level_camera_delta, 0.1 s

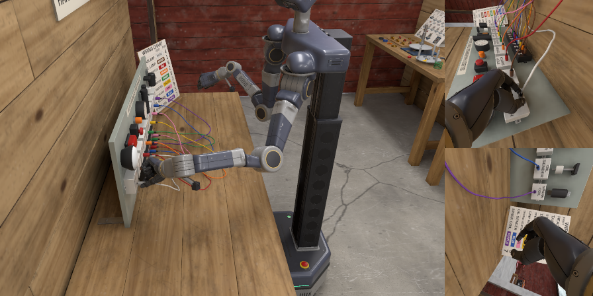R -111 761 1899, -36 64 67, -88 0 -48, 13, tips 15 27 125, 15 66 125, 6 44 74, -10 41 66, -21 40 59. L -277 763 1011, -77 64 -5, 7 1 -100, 0, tips 15 -36 124, 16 -58 125, 6 -44 69, -10 -40 61, -21 -39 55. Base. Camera 1733, 0 52 85, 100 0 0

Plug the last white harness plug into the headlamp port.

R500500500500500500499t500500499i500499500m500500500r500500500l500500499 L495498497500500500501t505467484i506531483m500500498r500500498l501500500 B500500500
